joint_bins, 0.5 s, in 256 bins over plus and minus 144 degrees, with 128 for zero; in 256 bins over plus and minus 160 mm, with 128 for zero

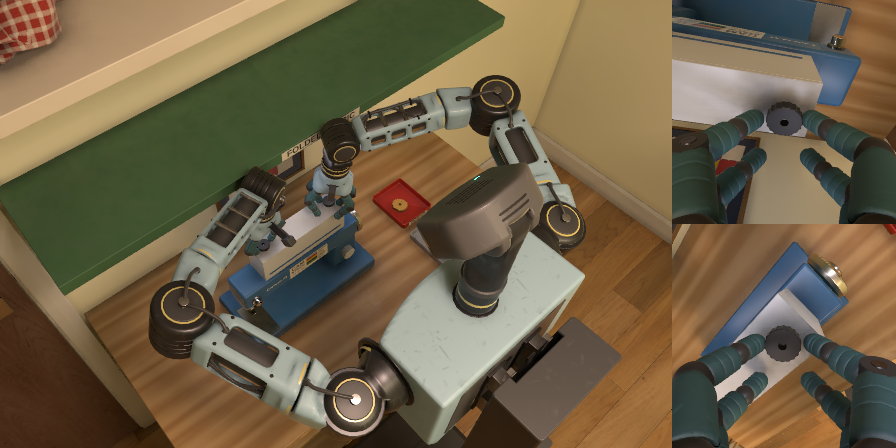R joints 104 31 -104 98 97 -76 -158, 491 -77 271, 10 6 -99, -71 -69 -11, 29, tips 19 -22 131, 19 23 131, -19 22 131, -19 -22 131. L joints 106 31 -106 99 -91 75 166, 521 97 276, 23 1 -97, -15 99 -3, 29, tips 18 22 131, 19 -24 131, -19 -23 131, -19 22 131. Torso joints 770. Base. Camera -141 444 1349, 44 -38 -81, -65 -76 0

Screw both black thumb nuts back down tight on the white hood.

128 128 128 129 127 130 151 24 128 131 128 128 124 127 128 123 127 128 133 127 127 128 129 128 128 127 105 24 128 125 128 128 131 128 128 132 127 128 124 127 128 128 128 128
